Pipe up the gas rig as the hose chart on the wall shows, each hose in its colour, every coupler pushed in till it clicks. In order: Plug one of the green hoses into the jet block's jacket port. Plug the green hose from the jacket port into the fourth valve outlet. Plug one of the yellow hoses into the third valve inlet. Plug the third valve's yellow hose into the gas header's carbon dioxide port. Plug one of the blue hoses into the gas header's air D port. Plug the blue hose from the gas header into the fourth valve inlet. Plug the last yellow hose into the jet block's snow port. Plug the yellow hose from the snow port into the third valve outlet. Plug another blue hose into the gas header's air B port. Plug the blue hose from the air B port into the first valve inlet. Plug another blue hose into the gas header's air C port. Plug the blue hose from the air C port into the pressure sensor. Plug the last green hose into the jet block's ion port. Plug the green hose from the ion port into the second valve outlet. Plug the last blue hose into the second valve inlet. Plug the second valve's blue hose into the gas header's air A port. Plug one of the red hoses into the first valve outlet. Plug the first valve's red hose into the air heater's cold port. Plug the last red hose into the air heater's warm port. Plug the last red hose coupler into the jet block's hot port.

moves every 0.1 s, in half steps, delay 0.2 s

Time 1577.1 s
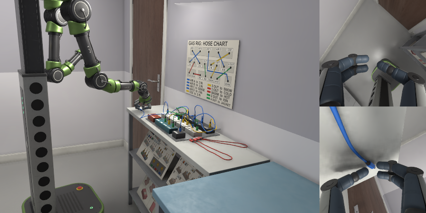C514 R466619699469578555405471487015t500483630i512516631m488516631e408554605 L369570741491594533587524457016t500517630i512484631m488484630e321557665

hold
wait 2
R500502500498500504500t500505500i500495500m500495500
R500504500497500505500
R500504500496500507500t500505500i500495500m500495500
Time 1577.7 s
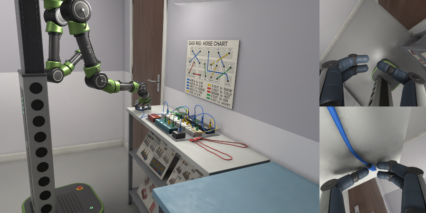C514 R466620699470578555405472487015t500483629i512516631m488516631e408554605 L369570741491594533587524457016t500517630i512484631m488484630e321557665

R500504500496500507500t500504501i500495500m500495500
R501504498t500499501i500499500m500495500
R501506498498500504500t500499500m500494499
Rt500501500i500498499m500499499
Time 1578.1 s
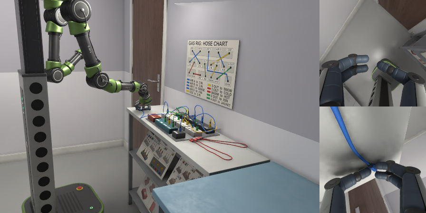C514 R466621700467578554406469488006t500489629i512512631m488511631e410553606 L369570741491594533587524457016t500517630i512484631m488484630e321557665

Rt500503499i500497498m500499498
Ri500497499m500500499
hold
Rt500501500
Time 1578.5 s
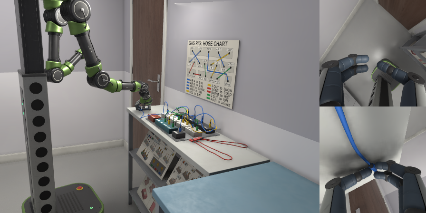C514 R466621700466577553406467488004t500490629i512513631m488509631e411552607 L369570741491594533587524457016t500517630i512484631m488484630e321557665

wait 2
Rt500503498i500494498m500496498
Rt500507496i500491496m500494496
Rt500509494i500489495m500492495
hold
Rt500506496i500488495m500496498
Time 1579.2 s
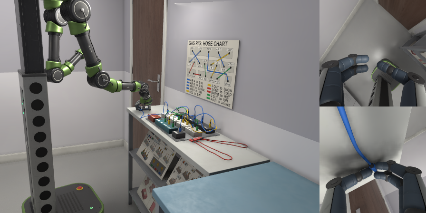C514 R466621700466577553406467488002t500491628i512513630m488508630e411552607 L369570741491594533587524457016t500517630i512484631m488484630e321557665

R498502499t500505498i500489496m500497499
R498494499m500498499
R496486498i500488495
R498478499
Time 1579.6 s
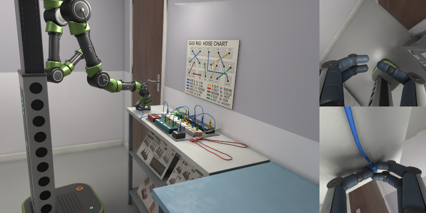C514 R467621700466577553406467488000t500493627i512514631m488503628e411552607 L369570741491594533587524457016t500517630i512484631m488484630e321557665

R498470499t500504499i500490495m500499500
R498470499t500501500i500492496m500502501
R499474497
R499484497
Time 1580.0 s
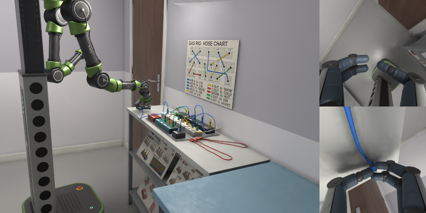C514 R467619700466577553406467488000t500493628i512513632m488503628e410553607 L369570741491594533587524457016t500517630i512484631m488484630e321557665

hold
R498496499
hold
hold
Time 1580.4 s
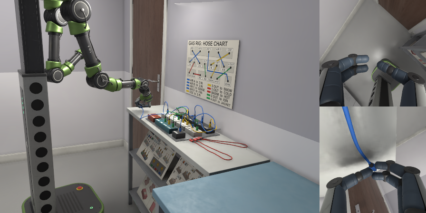C514 R467615700466577553406467488000t500491629i512512632m488504629e410553606 L369570741491594533587524457016t500517630i512484631m488484630e321557665

hold
hold
hold
R499498497
hold
R497498496
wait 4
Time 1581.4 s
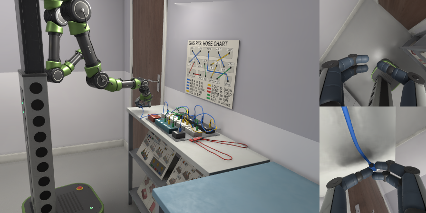C514 R466615699466577553406467488000t500491629i512512632m488504629e410553606 L369570741491594533587524457016t500517630i512484631m488484630e321557665

R501480494505500503500
R505458487512500506500
R509430478521500511500
R513414471529502515500
R514404464534502517500
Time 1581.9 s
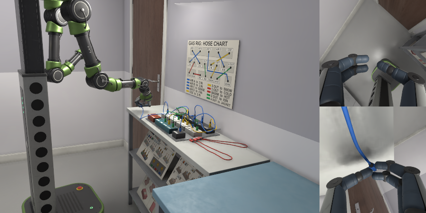C514 R466613699465576555407466487000t500491629i512512632m488504629e409553605 L369570741491594533587524457016t500517630i512484631m488484630e321557665

R515402463536502518500t500503499i500492495m500499500
R518402460537504519500t500504498i500491494
R519404458538504517500t500505498i500490494m500498499
R523404455540504518500t500506497m500497499
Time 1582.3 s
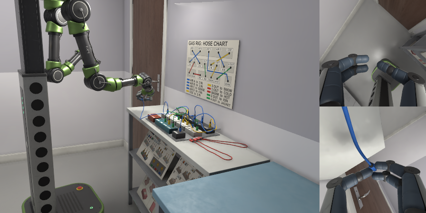C514 R469598694460562567410461482000t500491629i512512631m488504629e408555600 L369570741491594533587524457016t500517630i512484631m488484630e321557665

R525406452541504516500t500507496i500488493m500497498
R528410449543504517500t500508496i500487492m500497498
R529412447543506517500
R531412448543506517500
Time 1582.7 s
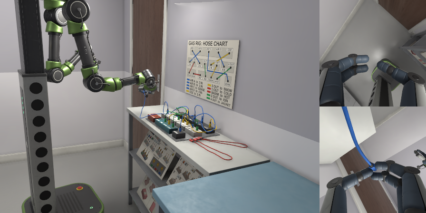C514 R473580687456539581414456475000t500492629i512512631m488502628e407556594 L369570741491594533587524457016t500517630i512484631m488484630e321557665

R532412447542506515500t500504499i500489493m500500501
R532414447540506514500t500505498i500488493m500499500
R532416447540508514500t500506497i500487492m500498499
R534416447538508513500t500503499i500490494m500501500
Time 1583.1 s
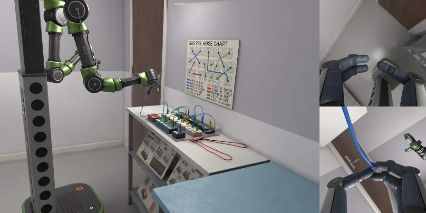C514 R477567680457517588417455468000t500492629i512512632m488502628e407556592 L369570741491594533587524457016t500517630i512484631m488484630e321557665

R535416448538508513500t500502500i500491494m500502501
R538416448537508510500
R540416448536508509500t500503499i500490494
R542416449534508508500t500505497m500499499
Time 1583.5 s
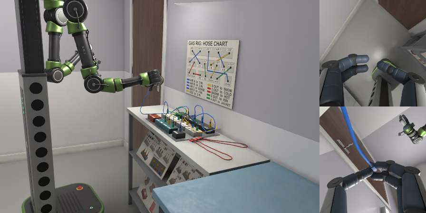C514 R484551670461492592418457461000t500492630i512512632m488503628e409556590 L369570741491594533587524457016t500517630i512484631m488484630e321557665

R542416449531508509500t500507495i500497501m500497499
R543418450529508508500t500508495i500498501m500495498
R535432457523506507500t500508494i500497500m500494498
R523456473t500508494i500495498m500494497
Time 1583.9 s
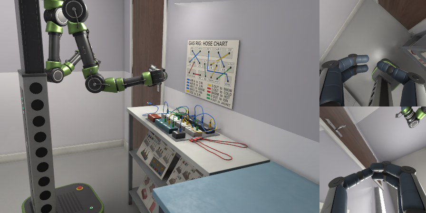C514 R491537662466473590418461458000t500495628i512504627m488503628e412555589 L369570741491594533587524457016t500517630i512484631m488484630e321557665

hold
R499494497t500507496i500496499m500495498
Rt500503499i500500501m500498500
Rt500499500i500502502m500501501
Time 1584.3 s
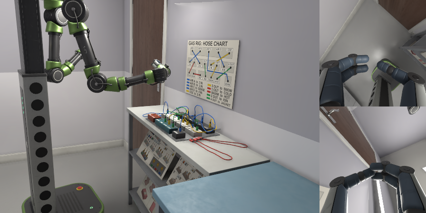C514 R496530657469465588419462456000t500496627i512503627m488502628e414554588 L369570741491594533587524457016t500517630i512484631m488484630e321557665

R491504495490502497500t500497500i500504502m500503501
R484512492478502495500t500492500i500508502m500509501
R473522486462504492500t500489501i500511502m500512501
R467532485450506488500t500489501i500510501m500511501
R463538484444508487500t500493501
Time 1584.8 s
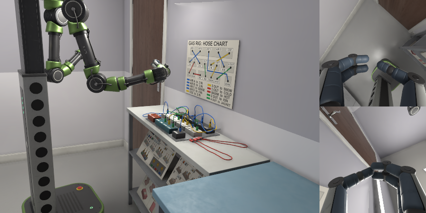C514 R495531657469469590418461458000t500493628i512506629m488505630e413555588 L369570741491594533587524457016t500517630i512484631m488484630e321557665

R463542485439510487500t500498500i500503500
R466546487438512489500
R467550490437512491500
R471552492437512492500
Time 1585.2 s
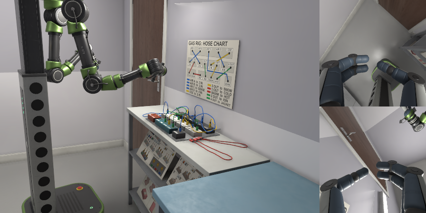C514 R489539655473503596413456477016t500483629i512516630m488516631e407556587 L369570740491594533587524457016t500517630i512484631m488484630e321557665

R471554494437512492500
R472556497437514492500
R472558497438514493500
R476560499437514495500
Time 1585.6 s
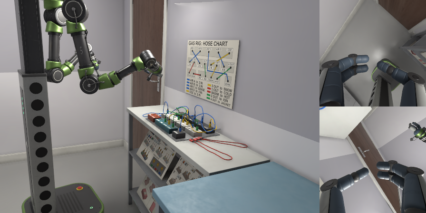C514 R485547654479534592411455496016t500483629i512516631m488516631e404557588 L369570741491594533587524457016t500517630i512484631m488484630e321557665

R478560500437516495500
R482552500445514497500
R484542501455512495500
R489526499472508497500
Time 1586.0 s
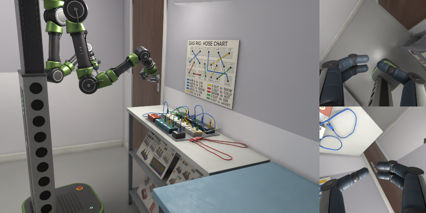C514 R481558653488564576410461519016t500483629i512516631m488516631e401557589 L369570741491594533587524457016t500517630i512484631m488484630e321557665

R494514499485504499500
hold
hold
R498500499
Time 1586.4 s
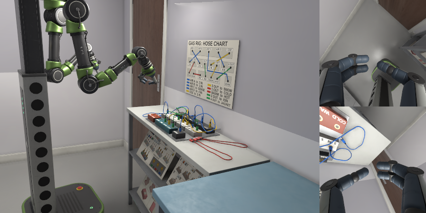C514 R479564653493578562411467531016t500483629i512516631m488516631e401557591 L369570741491594533587524457016t500517630i512484631m488484630e321557665

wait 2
Rt500499501i500501501m500501501
Rt500488510i500511509m500511509
Rt500468518i500531517m500531517
Rt500454516i500548515m500548515
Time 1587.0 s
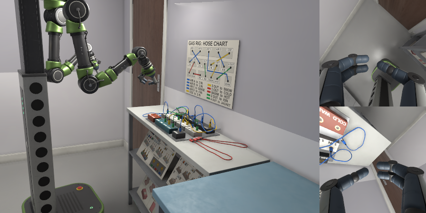C514 R479564653492579561411467531017t500483630i512517631m488517631e401557591 L369570741491594533587524457016t500517630i512484631m488484630e321557665

Rt500455507i500546507m500546507
hold
Rt500485498i500514498m500514498
hold
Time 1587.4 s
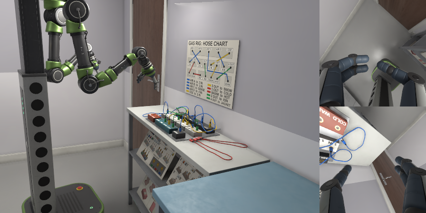C514 R479564653492579561411467531114t500434648i512565648m488566648e401557591 L369570741491594533587524457016t500517630i512484631m488484630e321557665

Rt500498499
R499494497502504501500t500506500i500493500m500494500
R500482496511512505500t500512500i500488500m500488500
R500472496519524512500i500489500
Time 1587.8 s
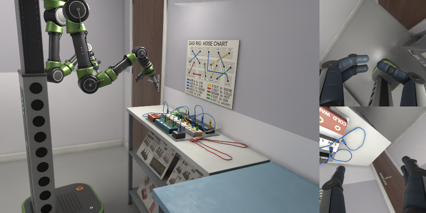C514 R479564653493579561411467531126t500427646i512572647m488573647e401557591 L369570741491594533587524457016t500517630i512484631m488484630e321557665

R498472495528536519500t500510499i500490499m500490499
R498478495535546524500t500510499i500489499m500490499
R499486493538550526500t500510500i500489500m500489500
R499492493538550526500t500511500i500488500m500488500
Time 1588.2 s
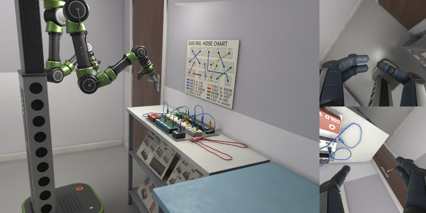C514 R480560653498569572421455541100t500441646i512557647m488558647e399557589 L369570741491594533587524457016t500517630i512484631m488484630e321557665

R499496493537550528500t500512500i500487500m500488500
R500498496537552528500t500511500i500488500m500488500
R497500496536552530500t500511500i500488500m500488500
R497502496536552530500t500512500i500488500m500488500
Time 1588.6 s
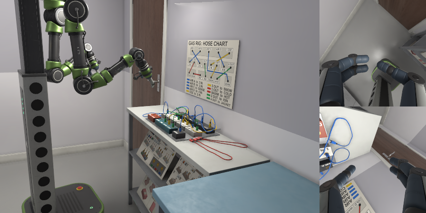C514 R480559652509555583440437548075t500452646i512544647m488546647e394558587 L369570741491594533587524457016t500517630i512484631m488484630e321557665

R497502496536550532500t500512500i500488500m500488500
R497504496536550532500t500512500i500488500m500488500
R497504496535552533500t500512500i500488500m500488500
R497506496533552532500t500513500i500489500m500488500
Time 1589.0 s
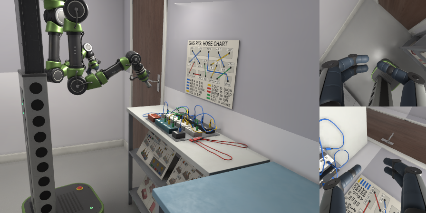C514 R480559652528539588470417546045t500468646i512529647m488530647e386558584 L369570741491594533587524457016t500517630i512484631m488484630e321557665

R496506498532552534500t500508498i500495499m500494499
R498506499532552534500t500502500i500498500m500498500
R498506499531552536500t500506498i500496499m500496499
R498506499531552536500t500518493i500486495m500486495
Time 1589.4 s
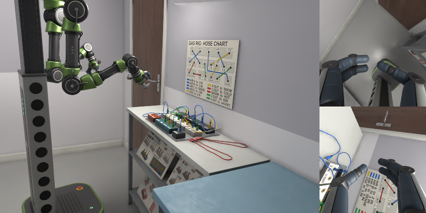C514 R481560652545531584496407537024t500479645i512520646m488521646e381557582 L369570741491594533587524457016t500517630i512484631m488484630e321557665

R498506499529550535500t500502500i500499500m500498500
R499506497528550537500t500511496i500491497m500490497
R500506500528552537500t500491504i500506503m500505503
R500506500527552539500i500504502m500504502
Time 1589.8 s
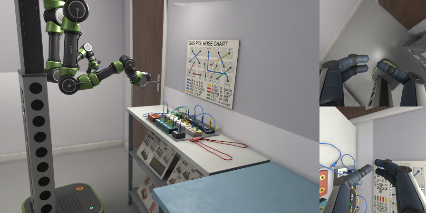C514 R481561652562528573524404517009t500488642i512514644m488514645e377557579 L369570741491594533587524457016t500517630i512484631m488484630e321557665

R500508500527552539500
R501508498525550540500
R503510499525552540500
R504510500524552541500
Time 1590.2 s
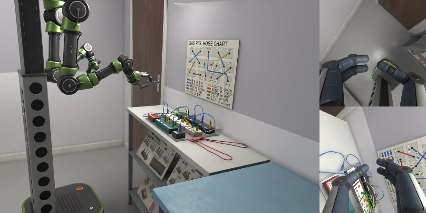C514 R482562651575533557545411492018t500481645i512517646m488517647e377557578 L369570741491594533587524457016t500517630i512484631m488484630e321557665

R504510500524552541500
R504510500524550541500
R506512501522550540500
R509512500521550542500
